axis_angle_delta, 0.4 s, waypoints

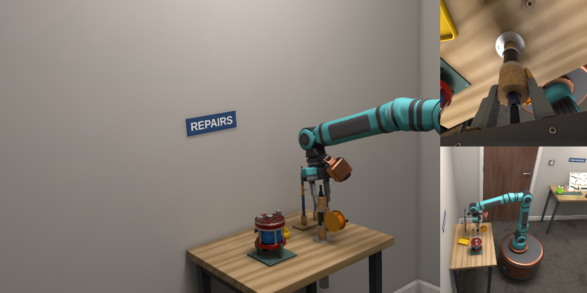R 564 137 157, -22 3 -97, -13 -99 0, 38. Base. Camera -817 1087 722, 91 -37 -20, -39 -92 -8

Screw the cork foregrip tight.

position: 0.2 0.3 0.0; rotation: 0.00 0.00 -1.00 60.9; gripper: 3.4
base: 0.0 0.0 0.0
